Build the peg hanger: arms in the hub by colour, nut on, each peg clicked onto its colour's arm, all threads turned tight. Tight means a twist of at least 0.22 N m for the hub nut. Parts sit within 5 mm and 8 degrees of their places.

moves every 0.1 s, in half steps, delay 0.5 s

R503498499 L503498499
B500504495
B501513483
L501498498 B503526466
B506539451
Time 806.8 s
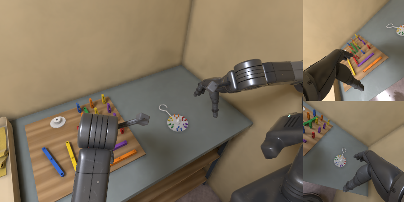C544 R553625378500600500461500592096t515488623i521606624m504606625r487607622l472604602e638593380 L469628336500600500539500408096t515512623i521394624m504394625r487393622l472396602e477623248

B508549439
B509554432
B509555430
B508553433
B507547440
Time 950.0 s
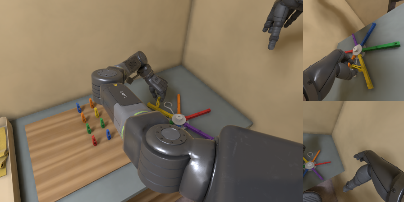C544 R586561384500600499533501594096t515488623i521606624m504606625r487607622l472604602e644534321 L515667427512599509414506552001t515463624i516440625m507455563r490458556l478459551e470599368

L501498498501502498500
L498498499501502494500
L496504498499502493500
L497508496
L500512496499502497500
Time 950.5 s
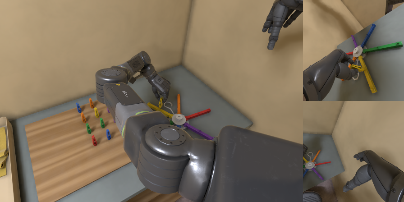C544 R586561384500600499533501594096t515488623i521606624m504606625r487607622l472604602e644534321 L517667427512599508416506554001t515463624i516440625m507455563r490457556l478459551e471599369

L502510496
L501512498
L499512497
L499514497
L497514496t503490497
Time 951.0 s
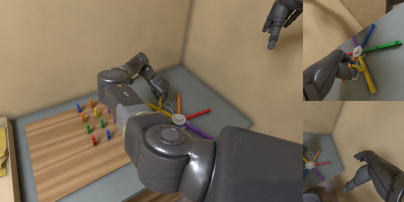C544 R586561384500600499533501594096t515488623i521606624m504606625r487607622l472604602e644534321 L517669427516598507417509555001t515463624i516440625m507455563r490457556l478459551e472601369

L497514496
hold
hold
hold
hold
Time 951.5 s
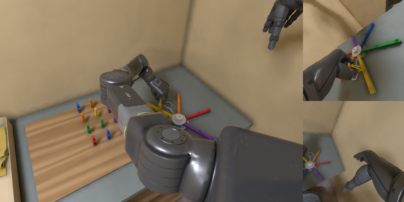C544 R586561384500600499533501594096t515488623i521606624m504606625r487607622l472604602e644534321 L517671427517598507417510555000t514462624i516440625m507455563r490457556l478459551e474603370

L499510493t504489497i502513496
L498510490
L496514489i501514495
L495520491t504489496
L494524493
L496526494
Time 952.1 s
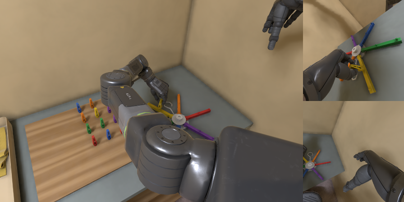C544 R586561384500600499533501594096t515488623i521606624m504606625r487607622l472604602e643534321 L517671427518598507417511555000t514462624i516439625m507455563r490457556l478459551e474603370

hold
Lt502488496i502513496
hold
hold
L500512496
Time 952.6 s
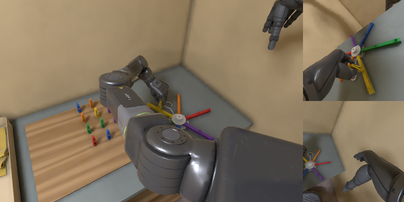C544 R586561384500600499533501594096t515488623i521606624m504606625r487607622l472604602e643534321 L516672426518598508417510555000t514462623i515439625m507455563r490457556l478459551e473604369

L502506496
L502500496
L504496497501502503500
L506496501501506503500
L507498503500510500500t502491497i502510497
L507498503500510500500t500497499i500503499
Lt499500500i500499500
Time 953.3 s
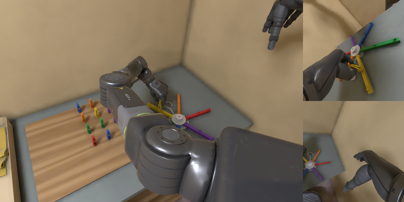C544 R586561384500600499533501594096t515488623i521606624m504606625r487607622l472604602e643534321 L516673426518598508417510555000t514462623i515439625m507455563r490457556l478459551e474604369

L503496499t499501500i499499500
L501492498t500499500
L499472497t500500499
L491452496500494500500t500504500i500496500
L466440493499482502500t501512500i500491500m500500502r500502503l501502502e442462481
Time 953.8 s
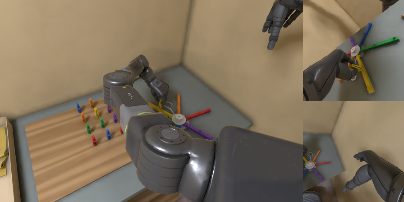C544 R586561384500600499533501594096t515488623i521606624m504606625r487607622l472604602e644534321 L517672427517598507420510559001t515463623i516439625m507455562r490457556l478459551e477604371

L437446488497466505500t501511501i500492500m500502507r500502506l500502505
L395462483496444509500i500497500m500503508r500502506l500502505
L365482480494426508500m500501508r500500503
L339494479491416509500t500502500m499500505r500500502l501500502
L333496478489410508500r500500502l501500502
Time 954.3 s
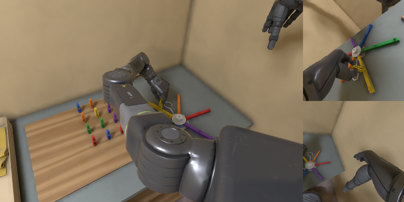C544 R586561384500600499533501594096t515488623i521606624m504606625r487607622l472604602e644534321 L517668427517598507420510559003t514464623i515437625m507455562r490457556l478459551e475602370

L337496480488412506500m500500502
L345498482488414503500r500500502l500500502
L370498485490430502500r500500502
L404502488492448503500r500500502
L444512491495470502500
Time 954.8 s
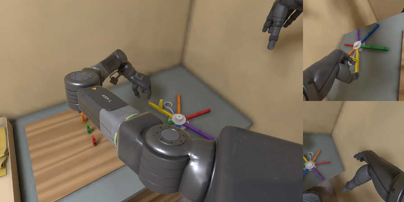C544 R586561384500600499533501595096t515488623i521606624m504606625r487607622l472604602e644534321 L490661424507599508401506515016t515475624i515430625m507457572r490460562l478461557e451594355

L474520494497484501500
L493518497
hold
hold
hold
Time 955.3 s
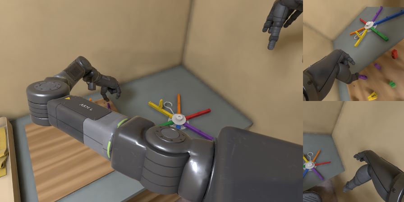C544 R586561384500600499533501594096t515488623i521606624m504606625r487607622l472604602e644535321 L456661420501600501411501454017t515476624i515430625m507457574r490460565l478461559e438589339

L502502501
L502508501
L502522501e508506515
L502532501t501498500i500503500e511510519
L502536501t501496500i500505500e513510519
L501534498t500496500i500505500e511514514
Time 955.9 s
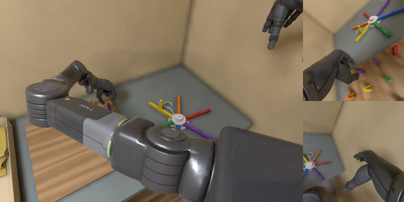C544 R586561384500600499533501594096t515488623i521606624m504606625r487607622l472604602e644535321 L452665420500600500415500447017t515476624i515430625m507457574r490460566l478461559e438590338

L502520496t500497501i500505500
L504508497t500497500i500505500
Lt500496500i500505500
L502498496t500495500i501506500
Li501506500
